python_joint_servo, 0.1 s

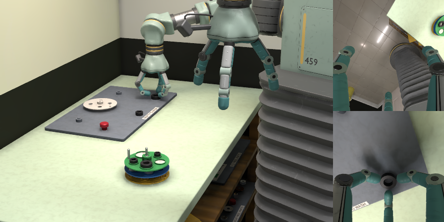R joints 96 131 -109 96 -123 91 -28, 33 -688 821, 0 0 -100, -83 56 0, 36, tips 0 -25 133, 23 13 132, -23 13 133. L joints 118 14 -99 77 -102 116 -66, 517 44 1122, 0 0 -100, 0 -100 0, 142, tips 0 82 147, 71 -41 147, -71 -41 147. Torso joints 336. Base. Camera 1269 656 1430, -65 -68 -34, -72 69 -1
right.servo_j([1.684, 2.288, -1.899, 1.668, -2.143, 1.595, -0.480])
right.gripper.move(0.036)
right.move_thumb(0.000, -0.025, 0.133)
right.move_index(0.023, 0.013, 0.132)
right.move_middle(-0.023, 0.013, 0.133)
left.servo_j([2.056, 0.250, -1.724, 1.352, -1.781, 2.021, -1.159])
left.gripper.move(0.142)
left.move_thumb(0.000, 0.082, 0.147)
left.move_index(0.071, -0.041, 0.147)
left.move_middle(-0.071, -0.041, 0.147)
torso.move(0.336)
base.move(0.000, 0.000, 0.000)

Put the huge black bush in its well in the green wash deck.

right.servo_j([1.692, 2.288, -1.913, 1.668, -2.145, 1.586, -0.474])
right.gripper.move(0.028)
right.move_thumb(0.000, -0.021, 0.133)
right.move_index(0.019, 0.011, 0.132)
right.move_middle(-0.019, 0.011, 0.133)
base.move(0.000, 0.000, 0.001)
